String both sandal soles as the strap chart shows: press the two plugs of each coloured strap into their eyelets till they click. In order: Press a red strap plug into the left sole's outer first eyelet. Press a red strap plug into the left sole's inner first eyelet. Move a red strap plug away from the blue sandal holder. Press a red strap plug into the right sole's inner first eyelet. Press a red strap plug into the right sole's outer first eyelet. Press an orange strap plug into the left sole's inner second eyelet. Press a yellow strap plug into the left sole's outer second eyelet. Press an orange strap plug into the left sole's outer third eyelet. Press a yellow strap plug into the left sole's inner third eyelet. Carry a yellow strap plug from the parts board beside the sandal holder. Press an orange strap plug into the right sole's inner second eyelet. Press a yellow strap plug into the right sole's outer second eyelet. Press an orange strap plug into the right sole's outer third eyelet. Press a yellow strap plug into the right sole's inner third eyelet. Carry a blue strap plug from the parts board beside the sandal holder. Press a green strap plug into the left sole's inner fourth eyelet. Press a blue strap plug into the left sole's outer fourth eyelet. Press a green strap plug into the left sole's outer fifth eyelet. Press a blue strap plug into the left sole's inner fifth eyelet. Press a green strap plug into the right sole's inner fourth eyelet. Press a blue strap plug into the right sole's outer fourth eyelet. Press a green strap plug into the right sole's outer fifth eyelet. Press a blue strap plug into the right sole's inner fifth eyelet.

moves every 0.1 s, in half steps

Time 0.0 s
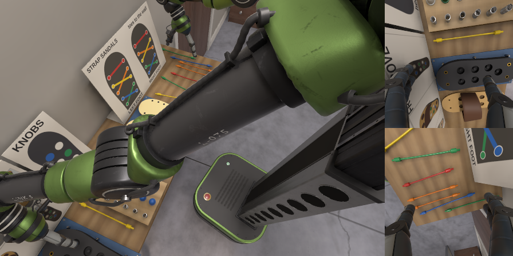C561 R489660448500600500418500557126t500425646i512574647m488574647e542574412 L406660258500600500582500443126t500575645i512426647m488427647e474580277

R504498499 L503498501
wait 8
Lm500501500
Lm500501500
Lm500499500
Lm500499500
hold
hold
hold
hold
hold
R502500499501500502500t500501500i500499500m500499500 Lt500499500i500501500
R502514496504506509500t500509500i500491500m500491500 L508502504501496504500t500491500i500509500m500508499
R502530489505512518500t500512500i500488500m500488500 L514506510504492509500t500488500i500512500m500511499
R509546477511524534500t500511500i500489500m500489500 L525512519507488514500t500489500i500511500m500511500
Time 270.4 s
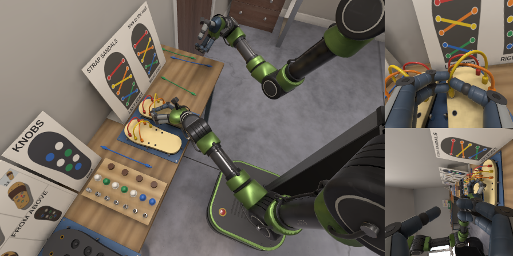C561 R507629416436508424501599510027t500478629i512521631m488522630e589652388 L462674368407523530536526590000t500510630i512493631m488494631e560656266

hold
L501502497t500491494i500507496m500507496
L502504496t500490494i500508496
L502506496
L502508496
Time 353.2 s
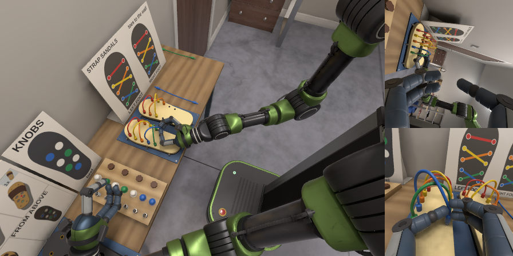C561 R470675348412523541536476590000t500491630i512508632m488509631e608656366 L447633283517509598481403512026t500522629i512479631m488479631e524647251

hold
Rt500505497
Ri500495497m500497498
Rt500506496m500496498
Rt500507495i500494497m500495498
R501504502t500510493i500492495m500493496
R500506500
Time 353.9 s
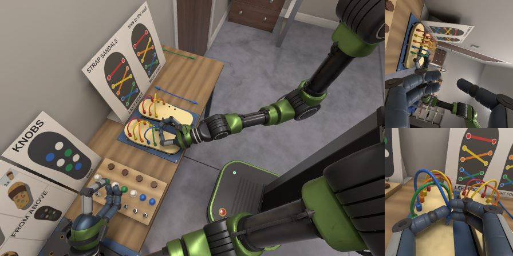C561 R470675348412523541536476590000t500492630i512508631m488509630e608656366 L447633283517509598481403512026t500522629i512479631m488479631e524647251

R502506499
R503508501i500492496m500493497
R504510499
R504512499
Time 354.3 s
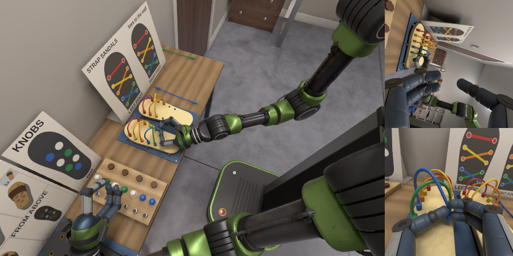C561 R470676348412522541536476590000t500492629i512508631m488509630e608656366 L447633284517509598481403512026t500522629i512479631m488479631e524647251

R504512499
R504514499
R503518501
R503518501
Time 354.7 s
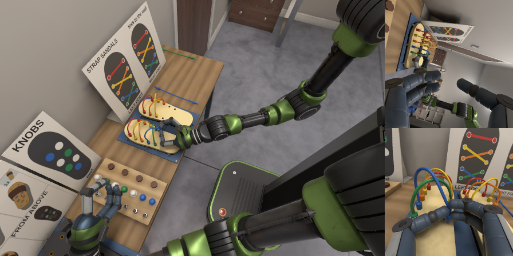C561 R470677348412522541536476590000t500492629i512508631m488510630e608656366 L448633283517509598481403512026t500522629i512479631m488479631e524647251

R503520501
R503520501
hold
hold
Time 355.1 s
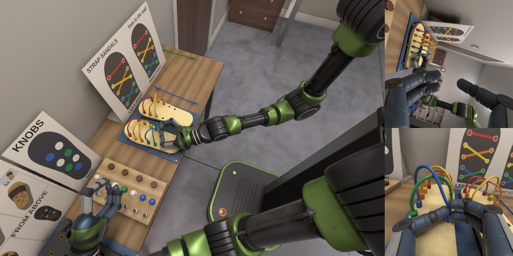C561 R470678348412522541536476590000t500493629i512508631m488510630e608656366 L447633284517509598481403512026t500522629i512479631m488479631e524647251

hold
R503504501t500507495i500493496m500493497
R503496501t500500497i500499498m500499498
R504494499t500493500i500506500m500504500
Rt500490500i500509500m500507500
